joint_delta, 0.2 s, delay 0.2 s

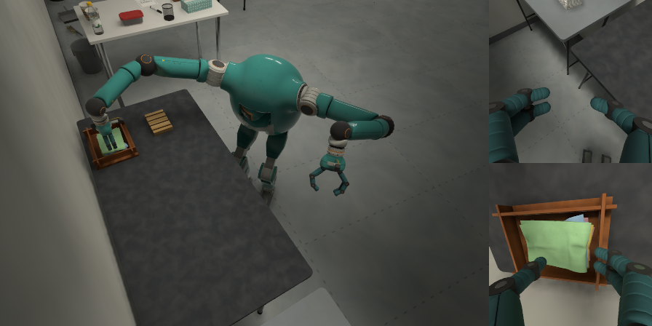R joints 132 85 -110 60 -77 91 127, 561 -554 99, -12 -18 -98, 60 77 -22, 72, tips 0 -45 146, 12 44 147, -12 43 147. L joints 20 95 38 121 -101 88 -41, 498 422 189, 57 12 -82, 20 -98 0, 56, tips 0 37 134, 12 -36 136, -12 -36 136. Torso joints 316. Base. Camera 1214 343 1136, -59 -21 -78, -38 92 4

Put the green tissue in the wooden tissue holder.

R499546537528503486246510t500495500i500505500m500506500 Lt500501500i500500499m500500500 B500500500
